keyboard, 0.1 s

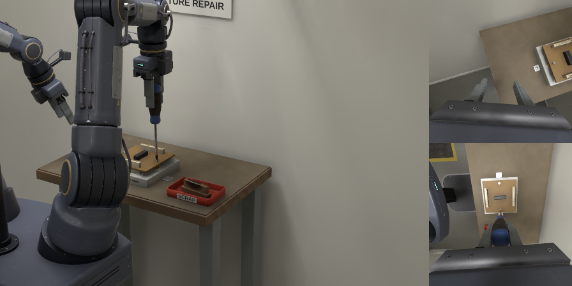R -152 560 1713, 0 100 0, 48 0 88, 29. L -410 650 1853, 34 91 25, 60 0 -80, 58. Base. Camera 769, 0 37 93, 100 0 0

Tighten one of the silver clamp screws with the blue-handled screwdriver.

R> w1 e12 x29
